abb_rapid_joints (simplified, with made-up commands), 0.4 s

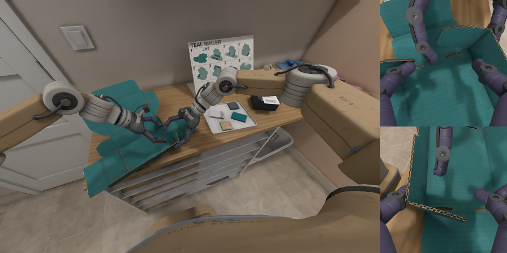R joints 87 28 -97 83 -43 30 130, 424 -36 54, -14 74 -66, 93 33 17, 80, tips 0 -49 146, 0 48 147. L joints 79 20 -76 82 -61 6 153, 452 0 64, 4 -67 -75, -100 -6 0, 73, tips 0 45 147, 0 -45 147. Torso joints 466. Base. Camera 100 -22 482, 63 -18 -76, -28 -96 0
T_ROB_R: MoveAbsJ [86.7,27.8,-96.9,82.9,-42.8,29.7,130.5], v10, fine, tool0;
T_ROB_R: g_MoveTo 80.1;
T_ROB_R: Set_thumb [0.0,-48.5,145.9];
T_ROB_R: Set_index [0.0,48.1,146.6];
T_ROB_L: MoveAbsJ [79.2,20.5,-75.7,82.4,-60.7,6.0,152.5], v10, fine, tool0;
T_ROB_L: g_MoveTo 73.2;
T_ROB_L: Set_thumb [0.0,45.0,146.5];
T_ROB_L: Set_index [0.0,-44.8,146.8];
Set_torso [466.2];
Set_base [0.0,0.0,0.0];

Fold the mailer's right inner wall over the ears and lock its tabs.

T_ROB_R: MoveAbsJ [86.7,27.8,-97.0,82.9,-42.8,29.7,130.4], v10, fine, tool0;
T_ROB_R: g_MoveTo 82.8;
T_ROB_R: Set_thumb [0.0,-51.7,145.9];
T_ROB_R: Set_index [0.0,51.0,146.6];
T_ROB_L: MoveAbsJ [78.2,20.4,-76.0,82.0,-60.0,5.6,151.7], v20, fine, tool0;
T_ROB_L: g_MoveTo 73.7;
T_ROB_L: Set_thumb [0.0,45.2,146.5];
T_ROB_L: Set_index [0.0,-44.8,146.6];
Set_base [0.1,0.2,0.0];
